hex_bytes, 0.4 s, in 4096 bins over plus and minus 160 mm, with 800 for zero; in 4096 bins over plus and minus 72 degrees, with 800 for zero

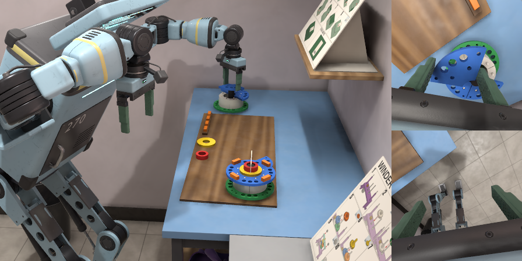R -147 527 1210, 0 100 0, -42 0 -91, 110. L 151 713 1990, 0 100 0, -58 0 82, 69. Base. Camera 841, 0 42 91, 100 0 0

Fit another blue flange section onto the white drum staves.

8008008008008008000007D18A39FD8048038656BC800800800
